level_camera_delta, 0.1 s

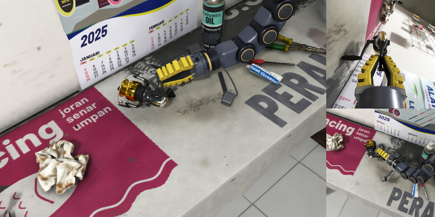R -26 491 565, -94 12 -31, -1 -94 -33, 4. Camera 564, -4 72 69, 100 6 0

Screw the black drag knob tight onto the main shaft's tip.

R504501500496502500496
